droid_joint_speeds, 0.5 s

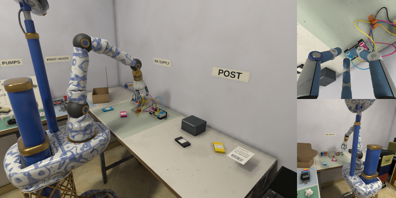R joints -30 9 -33 114 14 47 -35, 492 16 184, 23 9 -97, 88 40 24, 22, tips 0 -21 146, 16 9 146, -15 9 146. Torso joints 523. Base. Camera -145 -893 602, 57 74 -36, 79 -61 0

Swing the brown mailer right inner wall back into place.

[0.00, 0.00, 0.00, 0.00, 0.00, 0.00, 0.00, 0.84, 0.000, 0.000, 0.000, 0.000, 0.000, 0.000, 0.000, 0.000, 0.000, 0.000, -0.030, 0.024, 0.000]
